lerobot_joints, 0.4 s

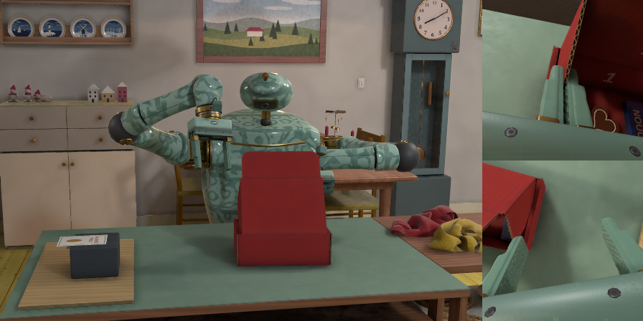R joints 133 47 -80 103 137 -121 77, 555 -207 247, 41 4 -91, 36 -93 12, 76. L joints 114 29 -93 132 67 -118 136, 564 77 140, 92 -8 -38, -8 -100 1, 2. Torso joints 166. Base. Camera 2117 -384 545, -97 16 -18, 16 99 1
{"right_j1.pos": 133.0, "right_j2.pos": 47.1, "right_j3.pos": -80.3, "right_j4.pos": 103.3, "right_j5.pos": 137.0, "right_j6.pos": -121.5, "right_j7.pos": 76.9, "right_grip.pos": 69, "left_j1.pos": 113.6, "left_j2.pos": 29.1, "left_j3.pos": -92.5, "left_j4.pos": 131.6, "left_j5.pos": 67.5, "left_j6.pos": -117.8, "left_j7.pos": 135.7, "left_grip.pos": 2, "t1.pos": 165.9, "forward.pos": 0.0, "left.pos": 0.0, "turn_left.pos": 0.0}

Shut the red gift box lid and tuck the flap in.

{"right_j1.pos": 131.7, "right_j2.pos": 41.3, "right_j3.pos": -76.5, "right_j4.pos": 91.7, "right_j5.pos": 144.8, "right_j6.pos": -131.3, "right_j7.pos": 61.6, "right_grip.pos": 69, "left_j1.pos": 113.1, "left_j2.pos": 29.2, "left_j3.pos": -92.8, "left_j4.pos": 131.7, "left_j5.pos": 66.5, "left_j6.pos": -117.6, "left_j7.pos": 136.0, "left_grip.pos": 3, "t1.pos": 167.5, "forward.pos": -0.1, "left.pos": 0.1, "turn_left.pos": 0.0}
